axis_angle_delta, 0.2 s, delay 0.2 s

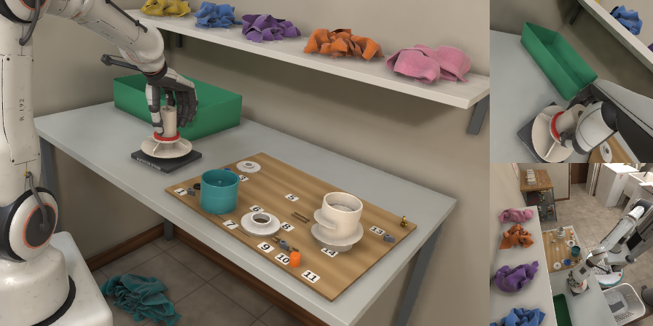R 520 380 112, 6 0 -100, 81 59 4, 48, tips 21 30 177, 30 100 178, 6 99 178, -18 93 173, -39 96 155. Base. Camera 19 -666 572, 54 71 -44, 82 -57 8

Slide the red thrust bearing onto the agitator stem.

position: 0.0 0.0 -0.5; rotation: 0.62 -0.68 -0.39 0.1; gripper: 3.3; thumb: 0.1 1.3 -0.2; index: -0.1 -0.8 -0.2; middle: 0.1 -0.4 -0.1; ring: 0.0 0.0 0.0; little: 0.0 0.0 0.0
base: 0.0 0.0 0.0
